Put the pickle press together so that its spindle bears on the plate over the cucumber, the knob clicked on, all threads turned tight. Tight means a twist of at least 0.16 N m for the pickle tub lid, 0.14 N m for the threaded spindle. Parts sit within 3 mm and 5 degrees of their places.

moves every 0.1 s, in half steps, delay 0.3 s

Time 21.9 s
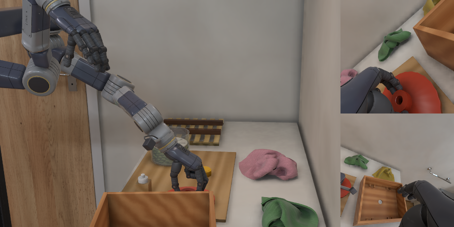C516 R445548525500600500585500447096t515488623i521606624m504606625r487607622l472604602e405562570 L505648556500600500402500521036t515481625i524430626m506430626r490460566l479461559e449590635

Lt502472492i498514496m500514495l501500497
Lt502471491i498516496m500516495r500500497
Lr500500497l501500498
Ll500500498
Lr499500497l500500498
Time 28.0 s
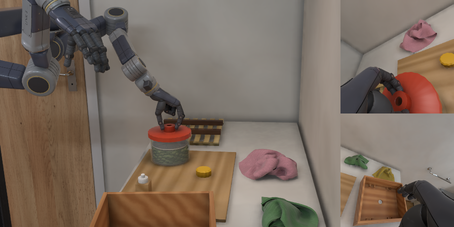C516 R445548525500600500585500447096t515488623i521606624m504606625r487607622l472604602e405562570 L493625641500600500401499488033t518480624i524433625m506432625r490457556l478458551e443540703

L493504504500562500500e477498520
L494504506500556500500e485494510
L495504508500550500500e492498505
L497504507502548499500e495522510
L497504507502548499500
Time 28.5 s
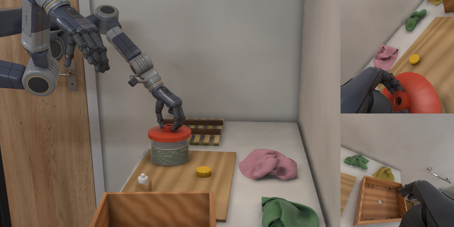C516 R445548525500600500585500447096t515488623i521606624m504606625r487607622l472604602e405562570 L492625640500600500414500552033t516479624i524432625m506431625r490457556l478458551e433538713

L497504507500548500500
L499504506501558502500e499588513
L499506506501568502500
L499506506500576500500e524566482
L499508506500590500500
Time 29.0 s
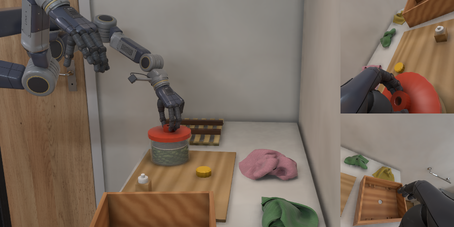C516 R445548525500600500585500447096t515488623i521606624m504606625r487607622l472604602e405562570 L492625640500600500446500584033t516479624i524432625m506431625r490457556l478458551e430547718

L499510506502604499500e562540441
L499512506502614499500t499469491i498515496e577524420
L500512504501616502500e577510406
L500512504501604502500e570502405
L500512504502590499500e553494419
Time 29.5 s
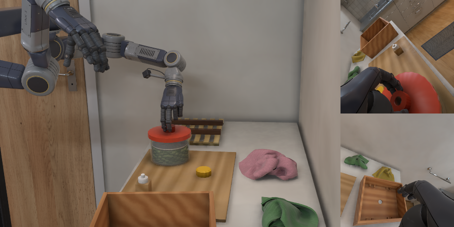C516 R445548525500600500585500447096t515488623i521606624m504606625r487607622l472604602e405562570 L491626641500600500525500597032t516479624i524432625m506431625r490457556l478458551e438563711

L499510503502574499500e540496429
L499510503502562499500t496470491e532496439
L499510503500548500500
L499510503502536499500t493470490i498516495
L499510503503522501500t490471490
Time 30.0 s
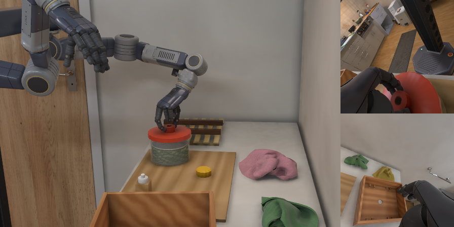C516 R445548525500600500585500447096t515488623i521606624m504606625r487607622l472604602e405562570 L491626641500600500588500547032t520479624i525432626m505431625r490457556l478458551e453563691

Lt487471490
L498510504500506500500
Lt485471490
Lt487475492i498513496m501513495
L497510502502490499500t493490498i499506499m501506499
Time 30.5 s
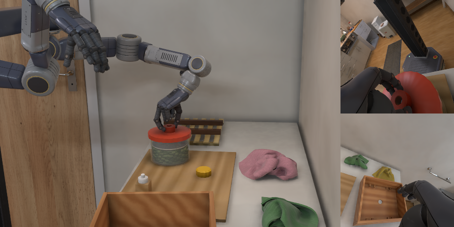C516 R445548525500600500585500447096t515488623i521606624m504606625r487607622l472604602e405562570 L492626641500600500596500528030t524478624i525432626m504432625r490457556l478458551e456562684

L497508502502476499500t500501500i500499500m500499500
L499504503500470500500t501501500i500498500m500498500
L499502503500470500500t501502500i500497500m500497500e493502519
L498494501500474500500t501503500i500496500m500497500
L497488499500478500500t497509500i499488500m501490500r500501504l500501503
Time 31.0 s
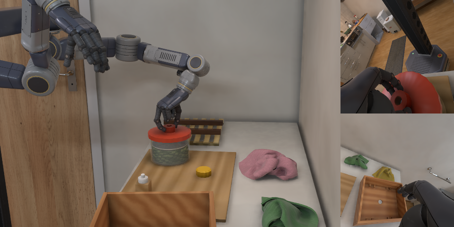C516 R445548525500600500585500447096t515488623i521606624m504606625r487607622l472604602e405562570 L491626641500600500592500539034t523480624i525431626m504431625r490457556l478458551e455563687

L496478498500482500500t494508501i498488500m502489500
L494468494500484500500t493505501i499493500m502492500r500502507l501502506
L489462476500474500500t495502500m501498500l500501503
L483464451500460500500t497500500i500501500r500499503l500500503e488482522
L477476427499448498500r500500502l500500502
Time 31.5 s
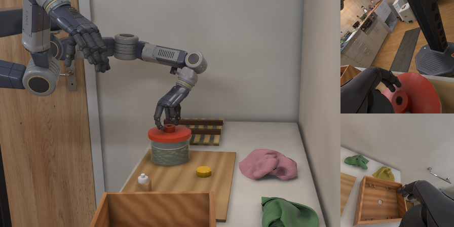C516 R446548525500600500585500447096t515488623i521606624m504606625r487607622l472604602e405562570 L492623642500600500581500558055t520488625i524418626m505418625r490458560l478459553e452562692

L470490408500442500500t499500500r500500502
L468502397500438500500r500501502e494500509
L468512397499436498500l501500501e500496500
L468518397499436498500e506486491
L468524397499436498500e515478476
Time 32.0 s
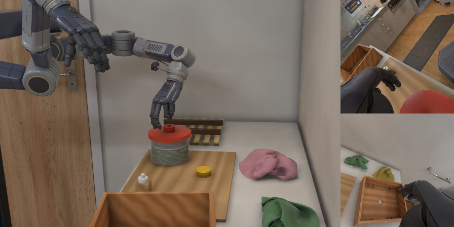C516 R445548525500600500585500447096t515488623i521606624m504606625r487607622l472604602e405562570 L487618624500600501549499587056t516488625i524418626m506418625r490459565l478460558e449559698

L470526398499438498500l500501501e524462459
L470526401499440498500e531430430
L472526416499448498500e530414412
L477522434499456498500e521426413
L482518445499462498500e515454419
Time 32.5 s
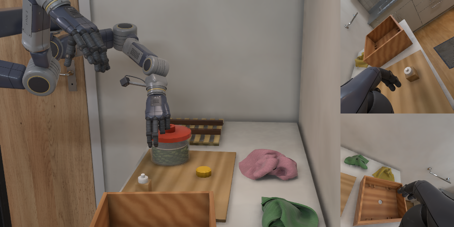C516 R446548525500600500585500447096t515488623i521606624m504606625r487607622l472604602e405562570 L479624597499600501492499600055t516488625i524418626m506418625r490460566l479461559e452553694

L481518448499464498500e515486427
L483522447499460498500e519526440
L484526449497458499500e519552452
L488522458497466499500
L492518472499478498500
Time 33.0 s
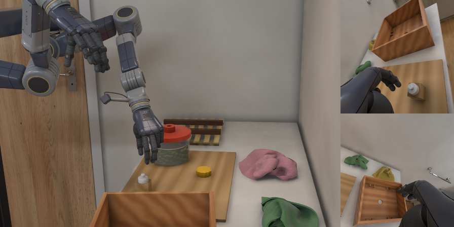C516 R445548525500600500585500447096t515488623i521606624m504606625r487607622l472604602e405562570 L473630580500600501455499589055t516488625i524418626m506418625r490460566l478461560e457538672

L496510486
hold
L497498499500500500500
hold
hold
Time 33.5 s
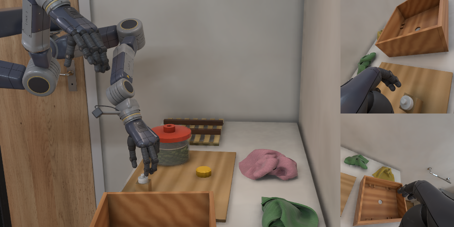C516 R446548525500600500585500447096t515488623i521606624m504606625r487607622l472604602e405562570 L471635572500600500437500578055t516488625i524418626m506418625r490460566l478461560e460548663

L498512501t499496500i500504500m500504500
L498524501t499488500i500512500m500512500
L498530501i500512500m500512500
L500530500t500489500i500513500m500512500
L500520500t500489500i500509500m500512500
L497510499t500490500i500507500m500505500
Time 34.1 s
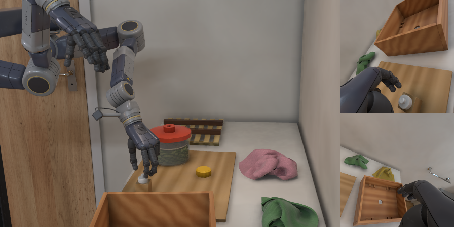C516 R445548525500600500585500447096t515488623i521606624m504606625r487607622l472604602e405562570 L471637572500600500437500578046t515484625i524423626m506423625r490460566l478461560e460550662

Lt500499499i499503499m500500499
Lt501491497i499505498m500503498r500500499l500500499
Lt502483495i498509497m500508497r500500497l501500497
L498502501t502484496i499508498
Li499508498r500500497l501499497
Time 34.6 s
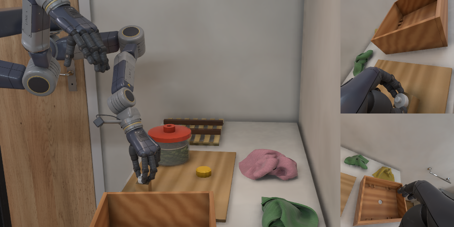C516 R445548525500600500585500447096t515488623i521606624m504606625r487607622l472604602e405562570 L472642572500600500437500578024t514474625i524435626m506434626r490460566l478461560e461554662

Lt502482494i499509497m500508497r500500497l501499497
Lt503480494i498510497
Lt503479494m500509497r500500497l500500498
L498498501500498500500l500500498e500494493
L498484501500490500500r500499497l500500498
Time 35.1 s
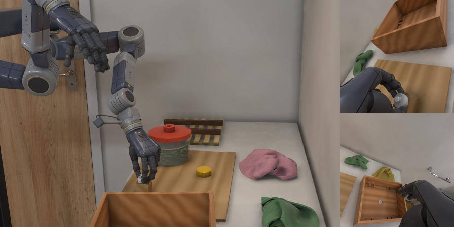C516 R445548525500600500585500447096t515488623i521606624m504606625r487607622l472604602e405562570 L472642572500600500437500578021t515473624i524437625m506435625r490460561l479460555e461554662

L497466499500478500500t502483495i498509497m499508497l500499498
L497448499500460500500t501486496i498508497m499507497r500499498
L498440504500442500500l500499499e499476472
L501444523500426500500t502485496r499499499l500499499e499476472
L510450546502416499500t502482495i499509498e499482479
